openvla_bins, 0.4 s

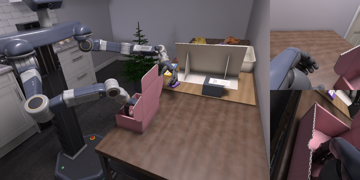R -7 141 906, 10 91 40, 75 -33 58, 36, tips 15 21 124, 21 71 125, 4 73 125, -13 73 122, -27 75 110. L 180 -48 987, -36 91 -21, -80 -18 57, 36, tips 15 -21 124, 21 -72 125, 4 -72 125, -12 -73 121, -28 -75 109. Base. Camera 587, -8 -87 -49

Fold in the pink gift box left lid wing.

128 128 128 128 128 128 104 128 128 128 128 130 128 128 128 128 128 128 128 128 128 128 146 136 113 99 80 130 97 128 128 128 128 128 128 128 128 128 128 128 128 128 128 128 128 128 128
